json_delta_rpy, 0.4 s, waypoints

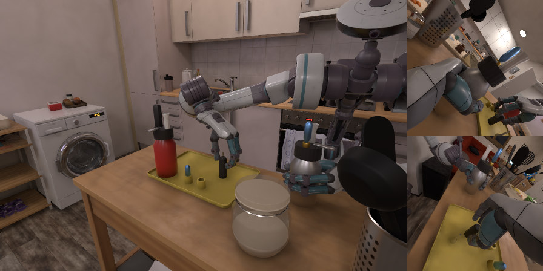R 492 -445 73, -1 0 -100, 51 86 0, 46, tips 21 25 153, 30 91 154, 5 91 154. L 548 -236 82, -2 -100 -8, -100 2 1, 44, tips 22 -22 152, 30 -89 154, 6 -82 153. Base. Camera 1152 -271 409, -88 -33 -34, -34 94 -3

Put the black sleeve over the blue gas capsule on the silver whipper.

{"right": {"position": {"x": 0.5, "y": -0.3, "z": 0.3}, "rotation": {"roll": 0.1, "pitch": -0.3, "yaw": 0.6}, "grip": 0.35, "thumb": {"thumb_x": 0.0, "thumb_y": 4.0, "thumb_z": 0.0}, "index": {"index_x": 0.0, "index_y": -3.0, "index_z": 0.0}, "middle": {"middle_x": 0.0, "middle_y": -3.0, "middle_z": 0.0}}, "left": {"position": {"x": 1.3, "y": -0.7, "z": -2.9}, "rotation": {"roll": 0.0, "pitch": -0.1, "yaw": 0.1}, "grip": 0.24, "thumb": {"thumb_x": -1.5, "thumb_y": -14.7, "thumb_z": -1.5}, "index": {"index_x": -0.7, "index_y": 9.9, "index_z": -2.1}, "middle": {"middle_x": 0.0, "middle_y": 0.2, "middle_z": -0.1}}, "base": {"forward": 0.2, "left": 0.2, "turn_left": 0.0}}
